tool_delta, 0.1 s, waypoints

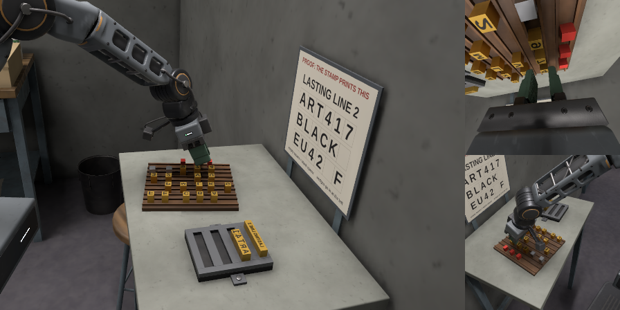R -40 443 854, 39 92 6, -12 -1 99, 23. Camera 1369, 4 45 89, 100 -8 0

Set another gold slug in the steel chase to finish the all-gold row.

R501502503500501499500
